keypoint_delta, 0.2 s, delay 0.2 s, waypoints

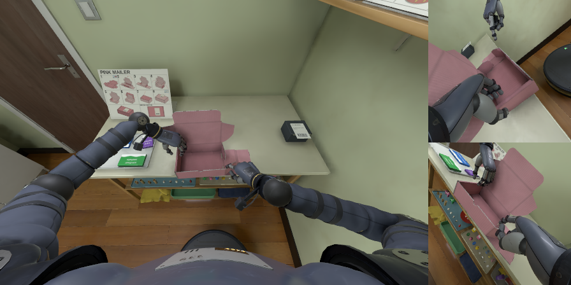R 97 565 249, -8 98 16, -45 -18 88, 0, tips 33 78 95, 29 110 121, 5 40 64, -10 37 59, -22 38 54. L -185 579 387, -1 100 1, -100 -1 2, 32, tips 15 -24 124, 21 -71 126, 4 -70 125, -13 -71 122, -28 -73 109. Base. Head 0 52. Camera 1449, 0 79 62, 100 0 0

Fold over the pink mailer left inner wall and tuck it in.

R542505491502501490501503490t500499501m500500500r500500500l501500500 L492484498445500499556500498t500528500i500472500m500472500r500473500l500475496 B500500500 E496498
